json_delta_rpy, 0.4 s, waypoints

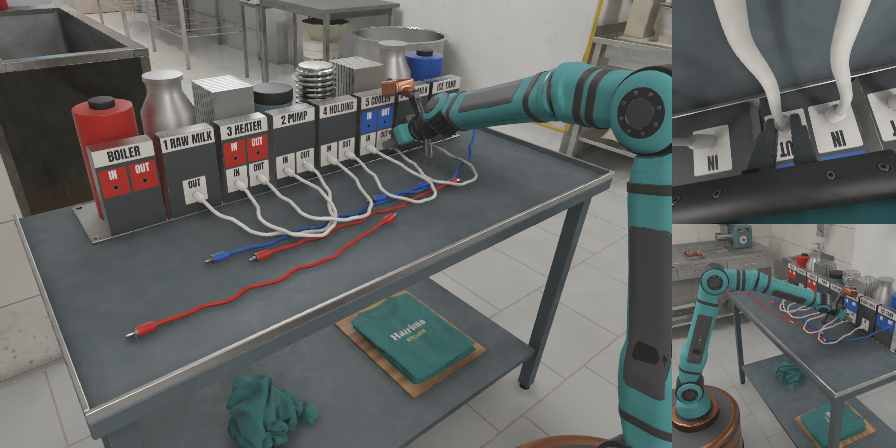R 930 189 59, 74 32 -59, -40 92 0, 16. Camera -300 641 568, 84 -21 -51, -23 -97 2

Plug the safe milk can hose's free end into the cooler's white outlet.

{"arm": {"position": {"x": 15.2, "y": 5.8, "z": -0.6}, "rotation": {"roll": 0.6, "pitch": -1.7, "yaw": -0.5}, "grip": 0.00}}
